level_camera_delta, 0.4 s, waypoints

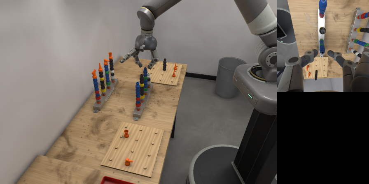R 23 610 1075, -5 100 1, -95 -5 32, 30, tips 0 -28 176, 30 125 157, 0 25 178, -30 121 161. Base. Camera 840, -1 60 80, 100 2 0

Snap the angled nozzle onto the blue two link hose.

R485469421500522500501t500500500i500499501m500500500r500504497 B500500500
